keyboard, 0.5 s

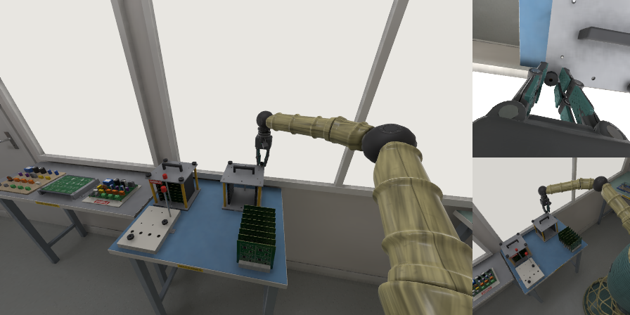R 142 479 835, 0 100 0, -95 1 31, 24. Base. Camera 1555, 0 48 88, 100 0 0

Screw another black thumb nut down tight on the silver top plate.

> f2 x24
